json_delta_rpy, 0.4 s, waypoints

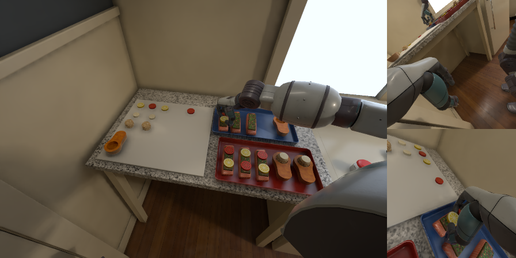R 629 -443 943, 0 -1 -100, 100 0 0, 19, tips 24 30 133, 25 85 135, 8 54 86. L 271 244 787, 5 -6 -100, -49 87 -8, 35, tips 22 -30 153, 30 -85 155, 6 -86 154. Base. Head -25 46. Camera 114 -34 1541, 63 -29 -72, -42 -91 0

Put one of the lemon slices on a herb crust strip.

{"right": {"position": {"x": -1.1, "y": 0.5, "z": -11.6}, "rotation": {"roll": -0.1, "pitch": 0.0, "yaw": 0.0}, "grip": 0.17, "thumb": {"thumb_x": 0.0, "thumb_y": -0.9, "thumb_z": 0.0}, "index": {"index_x": 0.0, "index_y": 1.1, "index_z": 0.1}, "middle": {"middle_x": 0.0, "middle_y": 0.0, "middle_z": -0.1}}, "left": {"position": {"x": -0.3, "y": 0.0, "z": -0.4}, "thumb": {"thumb_x": -0.1, "thumb_y": -0.1, "thumb_z": 0.0}, "index": {"index_x": 0.7, "index_y": -0.6, "index_z": -0.8}, "middle": {"middle_x": 0.0, "middle_y": 0.2, "middle_z": -0.1}}, "head": {"pan": 0.1, "tilt": 0.0}}
